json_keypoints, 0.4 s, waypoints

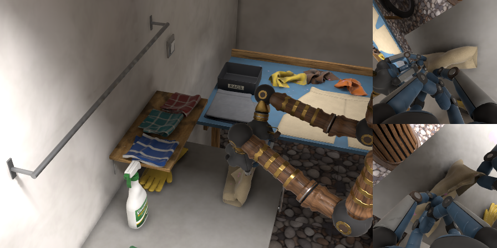R 489 -208 977, 0 49 -87, 100 4 2, 0, tips 0 -5 175, -25 0 113, 0 14 179, 14 0 154. L 501 -112 1050, -1 -51 -86, -42 78 -46, 0, tips 0 6 175, -25 0 113, 0 -13 179, 16 0 150. Base. Camera 279 1205 2206, 26 -76 -59, -95 -32 -1
{"right": {"points": [489.1, -266.8, 1081.2, 479.2, -208.1, 976.6, 499.1, -207.3, 977.0], "thumb": [0.0, -5.1, 174.8], "index": [-25.2, -0.1, 113.5], "middle": [0.0, 13.9, 179.5], "ring": [13.9, 0.0, 153.5]}, "left": {"points": [501.7, -51.3, 1153.6, 496.9, -104.6, 1045.8, 505.2, -120.3, 1055.0], "thumb": [0.0, 5.6, 175.4], "index": [-25.4, 0.0, 112.8], "middle": [0.2, -12.5, 179.4], "ring": [15.5, 0.3, 149.6]}, "base": [0.0, 0.0, 0.000]}

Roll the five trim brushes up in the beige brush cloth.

{"right": {"points": [491.1, -272.5, 1089.2, 481.1, -213.8, 984.6, 501.1, -213.0, 985.0], "thumb": [0.0, -1.5, 173.3], "index": [-25.8, -0.2, 113.7], "middle": [0.0, 3.2, 173.5], "ring": [16.0, 0.0, 151.7]}, "left": {"points": [504.1, -52.5, 1165.6, 499.4, -105.9, 1057.8, 507.8, -121.6, 1067.0], "thumb": [0.0, 2.3, 173.8], "index": [-26.1, 0.0, 113.4], "middle": [0.2, -3.8, 174.3], "ring": [18.1, 0.3, 146.9]}, "base": [0.0, 0.1, 0.000]}
